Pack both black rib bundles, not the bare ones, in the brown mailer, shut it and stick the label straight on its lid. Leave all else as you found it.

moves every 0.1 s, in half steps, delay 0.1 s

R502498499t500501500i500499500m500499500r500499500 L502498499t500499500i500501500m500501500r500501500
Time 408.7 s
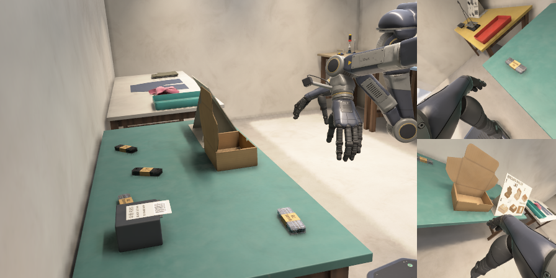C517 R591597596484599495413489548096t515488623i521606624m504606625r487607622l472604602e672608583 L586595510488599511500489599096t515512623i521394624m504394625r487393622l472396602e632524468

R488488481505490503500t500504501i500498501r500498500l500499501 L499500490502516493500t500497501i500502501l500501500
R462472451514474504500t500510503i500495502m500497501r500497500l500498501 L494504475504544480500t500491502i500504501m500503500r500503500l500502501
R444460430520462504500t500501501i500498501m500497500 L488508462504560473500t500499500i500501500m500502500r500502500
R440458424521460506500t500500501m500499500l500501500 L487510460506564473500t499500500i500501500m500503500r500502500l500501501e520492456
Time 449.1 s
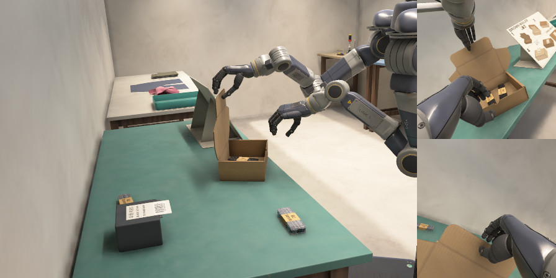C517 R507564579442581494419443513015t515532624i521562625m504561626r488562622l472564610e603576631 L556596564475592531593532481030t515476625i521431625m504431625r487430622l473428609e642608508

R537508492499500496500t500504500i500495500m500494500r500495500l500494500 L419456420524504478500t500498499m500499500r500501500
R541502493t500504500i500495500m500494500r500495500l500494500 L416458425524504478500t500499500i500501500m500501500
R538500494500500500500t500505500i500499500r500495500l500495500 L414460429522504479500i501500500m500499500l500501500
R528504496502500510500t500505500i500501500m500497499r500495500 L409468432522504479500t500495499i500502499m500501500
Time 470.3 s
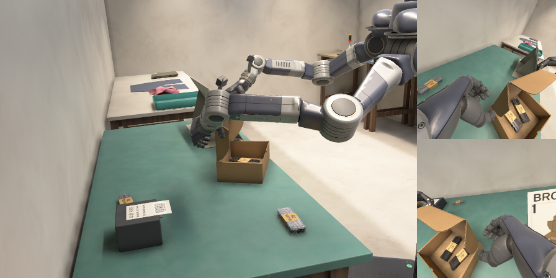C517 R522587618504572431400509503034t515522625i521571626m504571626r487571621l473573609e622565666 L499587533539567563588492453033t515477625i521429626m504429625r488428621l473427610e577563471

hold
R502500498 L503498503
R494500483500498500500 L509498521
R487498468500496500500 L513498540
R475496461500492502500 L504498554500504500500
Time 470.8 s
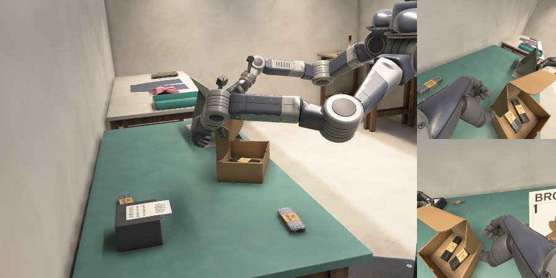C517 R521588617505572431400509502034t515522625i521571626m504571626r487571621l473573609e621565665 L500587535539567563588492453033t515477625i521429626m504429625r488428621l473427610e577563472

R466498458500490502500 L492498557500510500500
R476500458500488500500e459482472 L501498549500512500500e472484533
R495500458500488500500 L515500540500512500500e486492520
R504498462500492500500 L522498534500508502500e494502512
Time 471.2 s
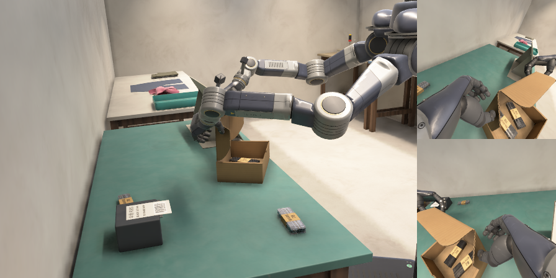C517 R515588608510572431401508494034t514522625i521571626m504571626r487571621l473573609e612562660 L499587546543567561585492448033t515477625i521429626m504429625r488428621l473427610e573562477

R507496468500498502500 L521496530e503508505
R516500478503500514500t502501500 L525500513505500513500e519524485
R530502487506500527500t503501500 L533502499508500525500t503500500
R543506488506500536500 L543506492510500535500
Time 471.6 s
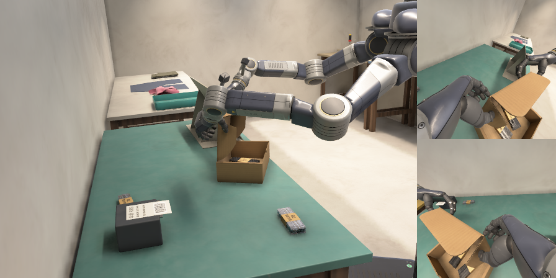C517 R516588601510573433401505491034t513522624i521571626m504571626r487571621l473573609e612563659 L503588551543568560583496445033t513477625i521429626m504429625r488428621l473427610e575565477

R547510490504500538500t503501500 L547510491513500538500t503500500
R545514490505500540500t504501500 L545514490515500538500t504500500
R543518488505500540500t504501500e570562495 L543516490515500538500
R541522489503498540500e570564484 L541520491517500537500
